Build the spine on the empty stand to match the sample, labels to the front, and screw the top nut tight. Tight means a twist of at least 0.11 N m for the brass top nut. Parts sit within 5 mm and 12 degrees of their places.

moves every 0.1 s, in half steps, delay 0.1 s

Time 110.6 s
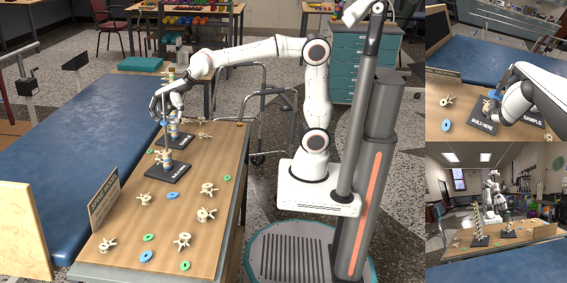C528 R452667596490594469409504542016t525540654i525590656m509564589r486561579l469559572e592586597

R502606501
R502586501499502502500
R502566501
R500540503
R502524501t500505499i500496499
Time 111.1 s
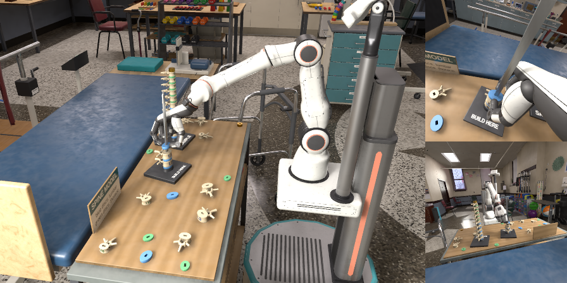C528 R452690596489594469410504542016t525540654i525590656m509564589r486561579l469559572e585588598

R502508501t500502500i500499500
Rt500499500i500501500
Ri500501500
Rt500498499i500502499
Rt500498500i500502500
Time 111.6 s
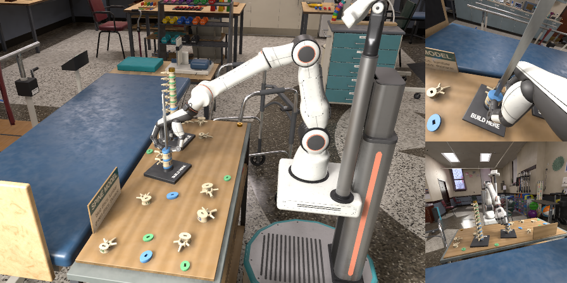C528 R452693596489594469410503543018t524538655i525591657m509564589r486561579l469559572e585588598

Rt499494501i499506500m500499502r500499502l500499502
Rt499497500i499506500m500499508r500496504l500500504
Rm500497510r500498508l501497507
R502496501m500499510r500499506l501499504
R500482503t500501500m500500508r500500504l501498506
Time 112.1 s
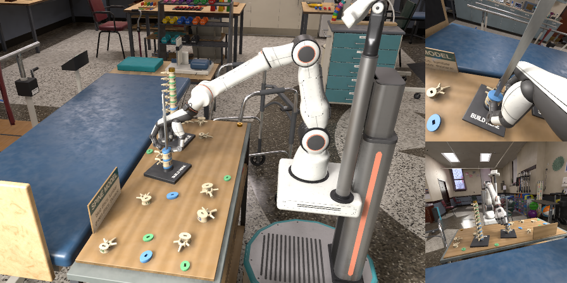C528 R452693596489594469410504543024t523534654i524598656m509561598r486557586l469557578e585588598

R501462506502498501500t500499500i500502500r500500503l501498504
R501430513503494502500t497495505i498506506r500500503l501498504
R502404521508490503500m500500501r500500503l500500502
R503386527511486505500t498497504r500500503l500500502
R500376527514480508500t500499502r500500503
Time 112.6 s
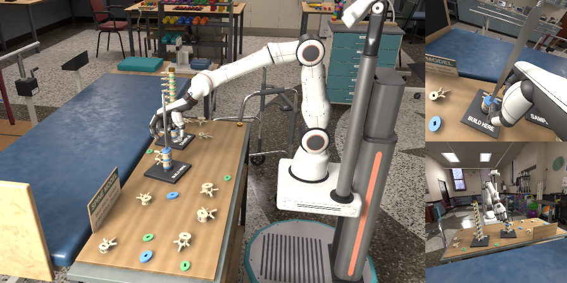C528 R452679599489595471408501539032t521530658i522604662m509562605r486557591l470555584e590587597

R503370522517476507500
R507372518518472506500
R511374508520468507500t501499500
R514374498521462508500
R517388480521458505500
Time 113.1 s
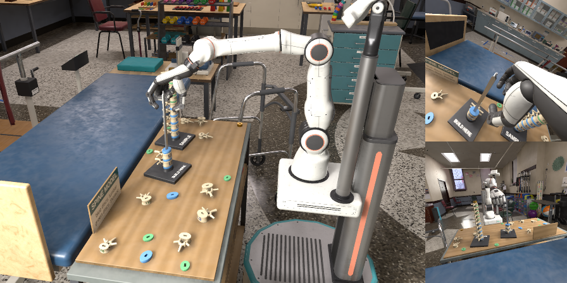C528 R453642605487598486401489512033t522529661i522604662m509562605r486557594l470555585e598586597

R514412463519454501500
R508444439514450498500
R502474420512448494500
R497508402509444487500
R497534389507442483500
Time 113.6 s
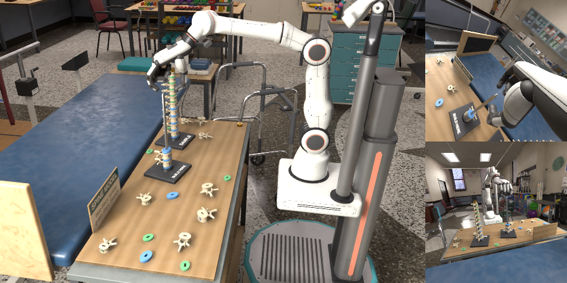C528 R456625593490599496405490471033t522528660i522604662m509562605r486557594l470555585e593586597

R501556387505440479500
R507568389504440478500
R515578402504442478500
R522584412505442476500
R527588423502440477500
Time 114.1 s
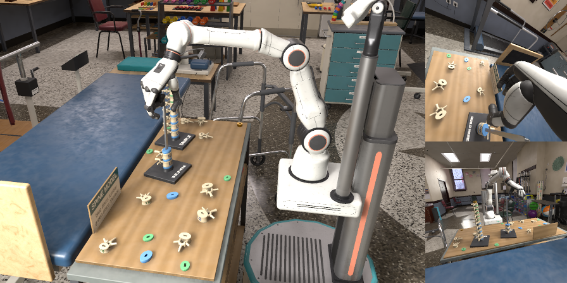C528 R458641562510599505438511422033t522528660i522604662m509562605r486557594l470555585e568593593

R527590428502440477500
R528588431501440478500
R531588426498438479500
R533586425494440481500
R535586422493440482500
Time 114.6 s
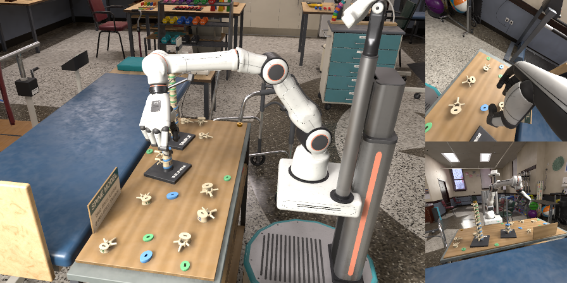C528 R466664543522596517494519402033t522528660i522604662m509562605r486557594l470555585e549605584

R538588421492442484500
R540588418490442483500
R543590420487446483500
R544586426486452485500
R540576445488464489500
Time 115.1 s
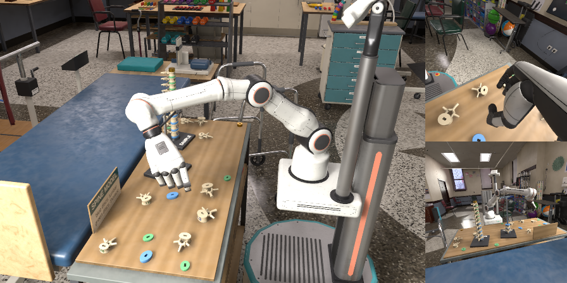C528 R476688521525594522547508412033t522528660i522604662m509562605r486557594l470555585e536622569

R532566464491476491500
R523552485495486494500
R518540499497494498500
R510520503
hold
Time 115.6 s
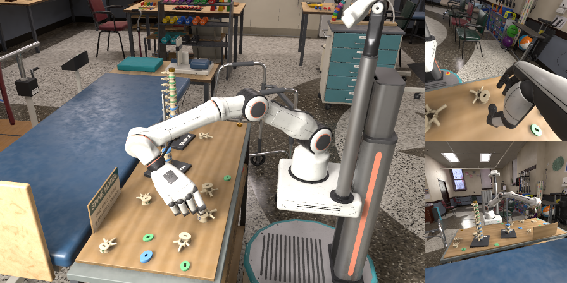C528 R483703515527594522562500422033t522528660i522604662m509562605r486557594l470555585e535627565

hold
hold
R512500507
R523504512
R531514515
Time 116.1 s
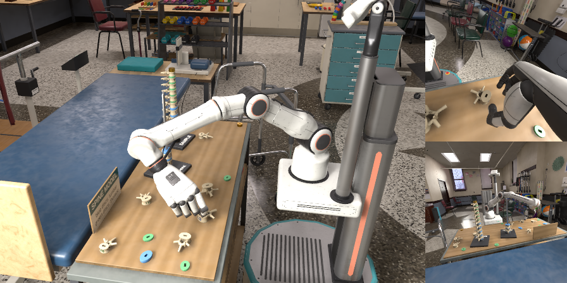C528 R485704515527594521562500421033t522528660i522604662m509562605r486557594l470555585e536625566

R534528515
R528540513
R517542507
R506536505
R503524502t501503496i501497495
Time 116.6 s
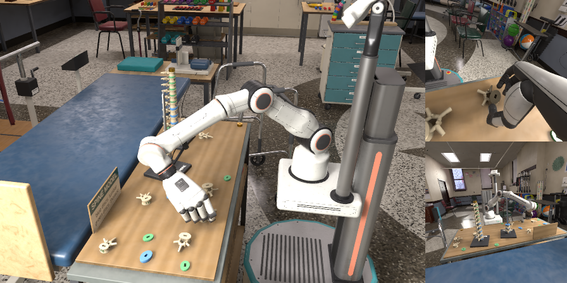C528 R491714518527594521562500421033t522528660i522604662m509562605r486557594l470555585e539621567

R502510501t501505494i501495494
R502502501t501505495
Ri500496499
Rt499498504i500498500
Rt499500504i501496499m500500499r500500499l501500498
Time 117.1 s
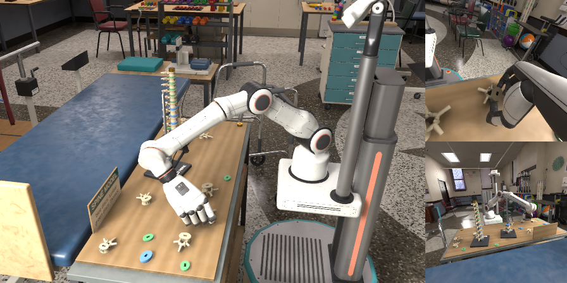C528 R491716518527594521562500421027t523532656i523599657m509562605r486557594l470555585e538621567

Rt500504502i501495498m500500495r500500496l501501496
Rt501506499
Rt501506497i501495498m500500495r500500496l501501496
Rt501507496m500500496r500500496l501501496
Rt501506496m500500496r500500496
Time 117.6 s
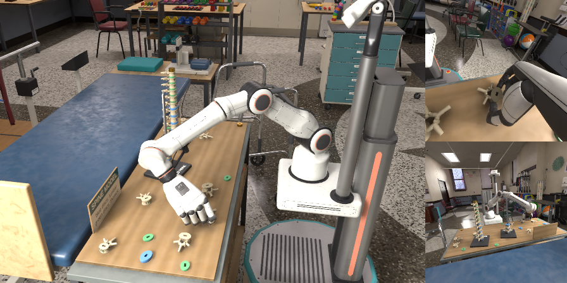C528 R491716518527594521562500421026t523533658i524597656m509562599r486557589l470556580e538621567

Ri500495499m500500496r499501496l500501497
Rm500500496r499501496l500501497
Rm500500496r500501496l500501497
Rm500500496r500501496l500501497
R502494501
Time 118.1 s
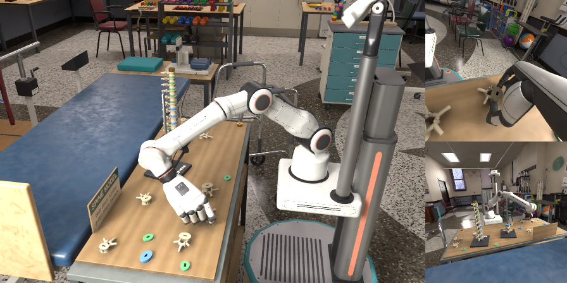C528 R491716518527594521562500421025t523533656i524598656m509562592r486558582l470558574e538621567

R502482501m500502498r499502498l500501498
R500464503502502501500
R494438508509510501500
R488418516517522500500
R482410524524534500500
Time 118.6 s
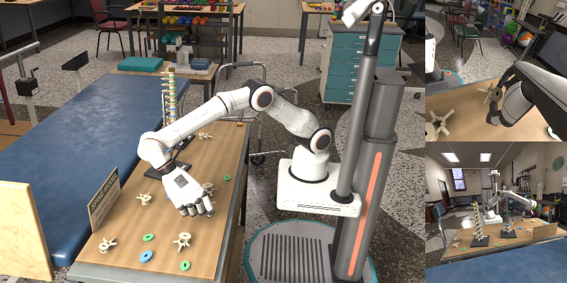C528 R489704520528593525555505417026t523533656i524598656m509564590r486560580l469559572e541617569

R479414529532546504500
R478420531535552503500
R480428530532552504500
R480434530532552504500
R482434529531554505500
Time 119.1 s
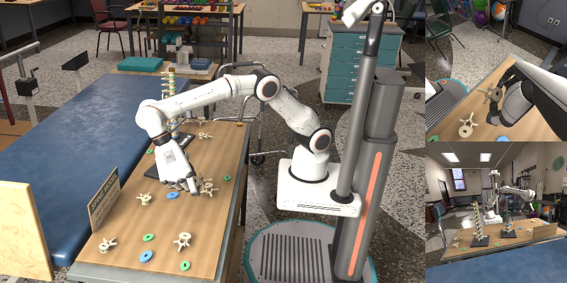C528 R484683528541584535512534407026t523533656i524598656m509564590r486560580l469559572e546610574

R482436529528556506500
R483438530527556507500
R483440530527556507500
R485444531527554507500
R486444532526556509500
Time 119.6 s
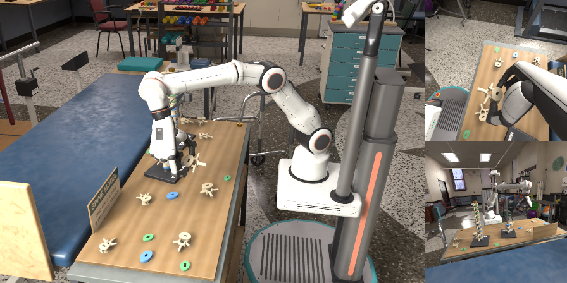C528 R479666536554578531462555426026t523533656i524598656m509564590r486560580l469559572e551605578

R488444533525556510500
R488446533525556510500
R488448533525554510500
R490450535523554512500
R491452536521556513500
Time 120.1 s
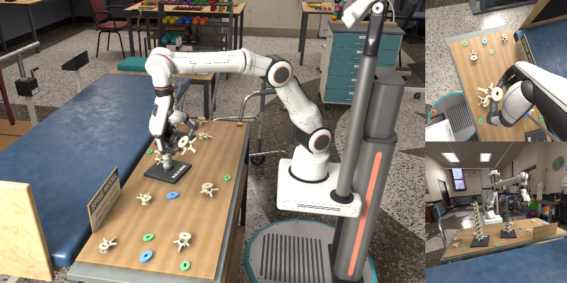C528 R475652544559579517427561470026t523533656i524598656m509564590r486560580l469559572e557600580

R493456537521556513500
R493458537519556514500
R493458537521556515500
R495460538520556517500
R497464538518556516500
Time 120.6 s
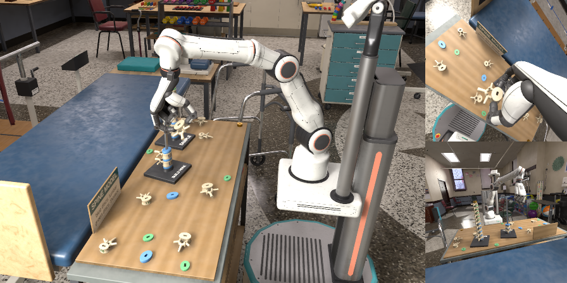C528 R472641553552586499417550524026t523533656i524598656m509564590r486560580l469559572e563596582

R499466539517556515500
R501468540515556516500
R501470540517556517500
R502470541516558519500
R502472541514556518500
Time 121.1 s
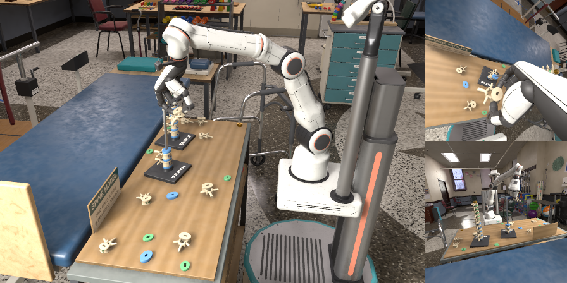C528 R470633563532594488437531572026t523533656i524598656m509564590r486560580l469559572e568594583

R505474544514556518500
R505476544515556521500
R505474544515556523500
R507474545515554523500
R507476545515554523500
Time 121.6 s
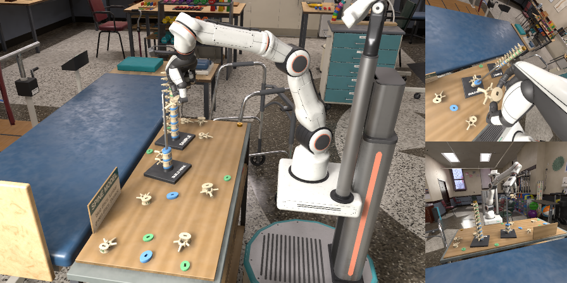C528 R469626574506599488475513596026t523533656i524598656m509564590r486560580l469559572e571593584

R507476545514554525500
R507476545513554527500
R507478545514552528500
R501484543513546527500
R493492540511540523500
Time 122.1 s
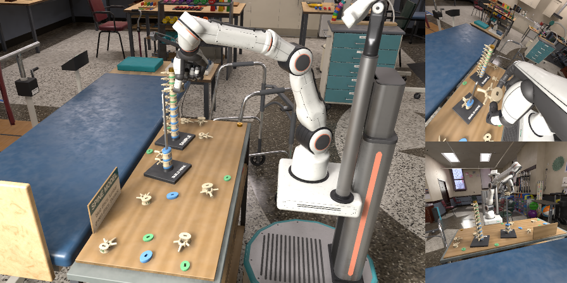C528 R469619587474596506526501596026t523533656i524598656m509564590r486560580l469559572e574592584

R484504533507526515500
R479514522504512508500
R486512512
hold
hold
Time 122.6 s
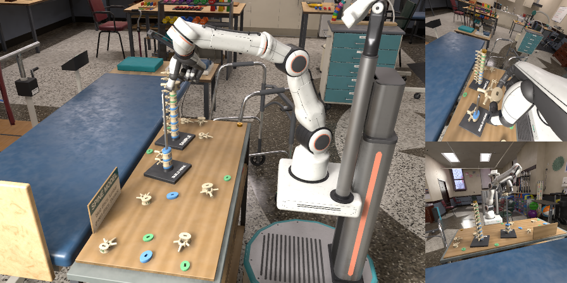C528 R464621593468594513538500592026t523533656i524598656m509564590r486560580l469559572e571593584

hold
hold
R493498502501502498500
R482498507503504500500
R469500509507510500500
R462500512510514500500
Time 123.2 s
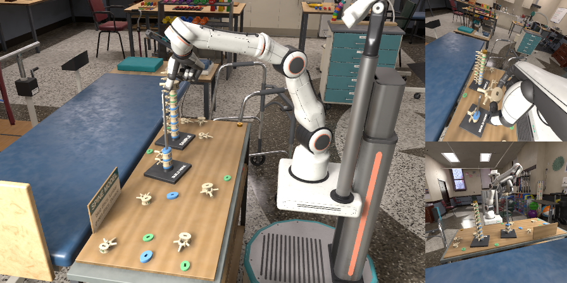C528 R462621593469594515540498592026t523533656i524598656m509564590r486560580l469559572e565596583

R456506513
R461508513503504500500
R476508510
R489508505
R499508502
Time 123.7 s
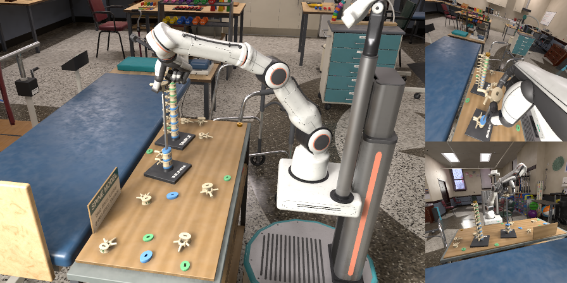C528 R452623596471593521546494589026t523533656i524598656m509564590r486560580l469559572e553603580

R502508501
R502508501
R503506502
R503504502499500502500
hold
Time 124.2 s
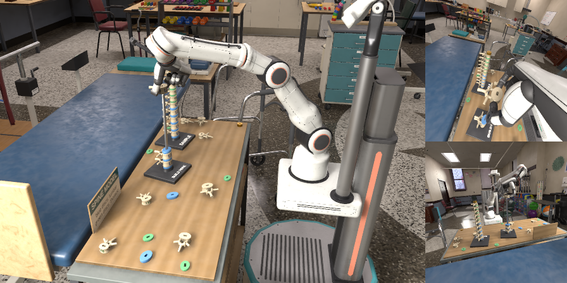C528 R452626596471593521546494589026t523533656i524598656m509564590r486560580l469559572e554602580

hold
hold
R503506502
R503514502
R503518502
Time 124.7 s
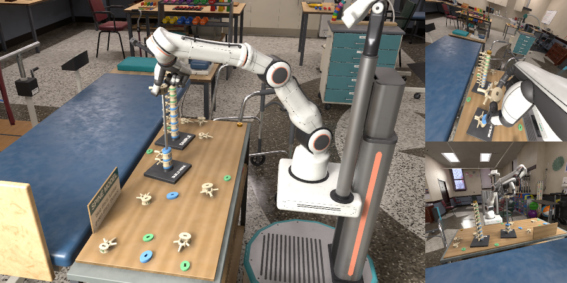C528 R452627596470593521546495589026t523533656i524598656m509564590r486560580l469559572e555601581

R504520501
R503534500
R502550501
R502572501
R504588501
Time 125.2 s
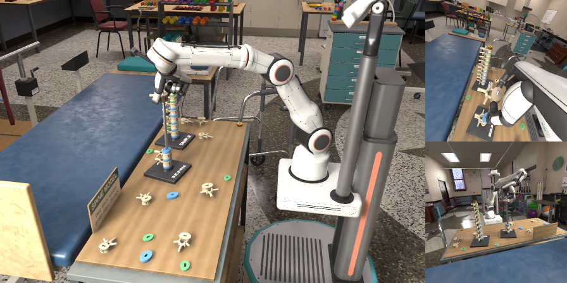C528 R452637596470593521546495589026t523533655i524598656m509564590r486560580l469559572e558599582

R503600500
R502600501
R503600502
R504598501
R503596500
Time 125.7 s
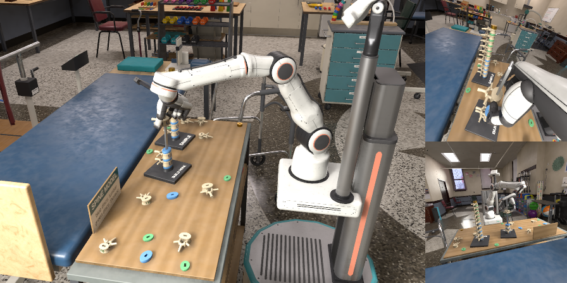C528 R452665596470593521546494589026t523533655i524598656m509564590r486560580l469559572e559599582

R502592501
R502576501
R504556501
R504532501497500500500
R502518501t501504499i500496500r500501499
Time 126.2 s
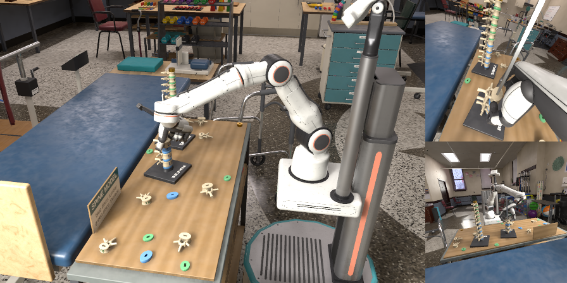C528 R452685596470593521545494589026t523533655i524598656m509564590r486560580l469559572e556601581

R502506501t500501500i500499500r500501500
R502502501500500500500t500499500i500500499r500499500
Rt500498500i500501499r500499500
Rt500498500i500502500
Rt499498501i499502501
